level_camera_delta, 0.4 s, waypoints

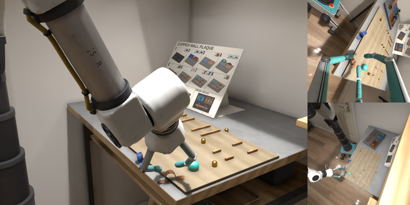R 31 349 647, 7 75 66, 75 -48 46, 39, tips 0 -26 199, 23 13 200, -22 13 199. Base. Camera 406, 0 29 96, 100 1 0

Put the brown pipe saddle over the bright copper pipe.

R505525500499500500500t500500500i500500500m501500500 B500500500
